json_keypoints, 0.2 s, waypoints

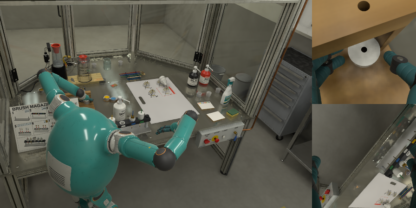R 243 -380 344, 5 41 -91, -20 90 39, 126, tips 0 -75 146, 12 74 147, -12 74 147. L 481 533 38, 56 33 -76, 51 -86 0, 58, tips 0 38 145, 12 -37 147, -12 -36 146. Base. Camera -732 -820 1334, 71 40 -58, 56 -82 11
{"right": {"points": [237.4, -429.3, 453.7, 257.6, -446.0, 315.7, 228.4, -314.8, 372.8], "thumb": [0.0, -74.9, 145.6], "index": [11.5, 73.7, 146.7], "middle": [-11.5, 73.7, 146.7]}, "left": {"points": [413.1, 493.4, 129.2, 500.4, 499.7, 38.4, 460.8, 566.4, 38.1], "thumb": [0.0, 38.1, 145.2], "index": [11.5, -36.7, 146.7], "middle": [-11.5, -36.5, 146.3]}, "base": [0.0, 0.0, 0.000]}

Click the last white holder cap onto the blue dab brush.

{"right": {"points": [237.3, -429.5, 453.7, 257.4, -446.2, 315.7, 228.2, -314.9, 372.9], "index": [11.5, 73.6, 146.8], "middle": [-11.5, 73.6, 146.8]}, "left": {"points": [414.7, 494.2, 127.8, 496.4, 510.2, 37.1, 468.1, 557.8, 36.9], "thumb": [0.0, 26.1, 145.2], "index": [11.5, -24.5, 146.7], "middle": [-11.5, -24.5, 146.3]}, "base": [0.0, 0.1, 0.000]}
